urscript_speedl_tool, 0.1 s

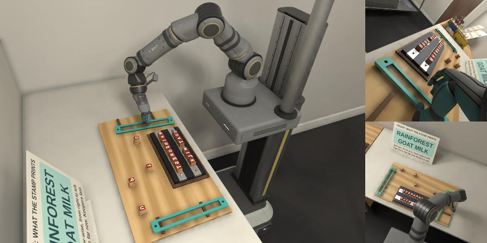R -116 705 864, -6 98 16, 32 17 -93, 27, tips 13 12 91, 13 67 91, 5 36 62. Base. Camera 754, 3 63 77, 100 -5 0

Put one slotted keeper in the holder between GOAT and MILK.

speedl(in_tool([-0.001, 0.016, 0.069, 0.00, 0.00, 0.00]), a=5)
rq_move(168)
set_thumb([0.000, 0.000, 0.000])
set_index([0.000, 0.000, 0.000])
set_middle([0.000, 0.000, 0.000])
set_base([0.000, 0.000, 0.00])
